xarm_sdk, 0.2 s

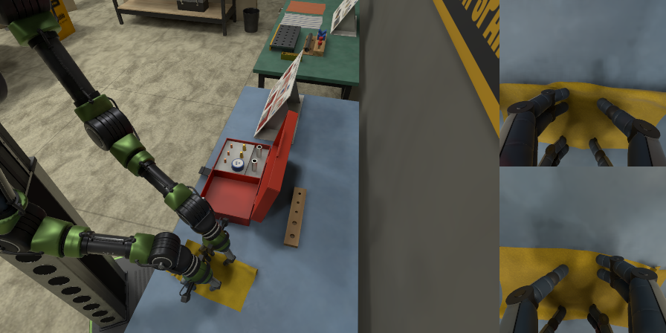R 352 -314 17, 3 3 -100, -86 51 -1, 40, tips 0 -29 145, 12 27 146, -12 28 146. L 417 -242 17, -5 -6 -100, 75 -67 0, 40, tips 0 29 145, 12 -27 146, -12 -28 147. Base. Camera 393 -686 947, 20 65 -74, 95 -30 0
right.set_servo_cartesian([352.4, -314.1, 17.3, -179.4, 2.6, -120.6])
right.set_gripper_position(268)
right.move_thumb(0.0, -29.4, 145.5)
right.move_index(11.5, 27.1, 146.0)
right.move_middle(-11.5, 27.7, 146.2)
left.set_servo_cartesian([417.2, -241.7, 17.3, 180.0, 4.6, 48.2])
left.set_gripper_position(269)
left.move_thumb(0.0, 29.4, 145.2)
left.move_index(11.5, -27.4, 145.7)
left.move_middle(-11.5, -27.8, 146.6)
base.move(0.0, 0.0, 0.0)

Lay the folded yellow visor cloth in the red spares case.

right.set_servo_cartesian([353.0, -314.4, 14.8, -179.5, 2.7, -120.6])
right.set_gripper_position(242)
right.move_thumb(0.0, -25.4, 145.5)
right.move_index(11.5, 24.1, 146.1)
right.move_middle(-11.5, 23.7, 146.2)
left.set_servo_cartesian([416.7, -241.3, 14.0, 179.9, 4.7, 48.2])
left.set_gripper_position(243)
left.move_thumb(0.0, 25.4, 145.2)
left.move_index(11.5, -24.4, 146.7)
left.move_middle(-11.5, -23.8, 146.6)
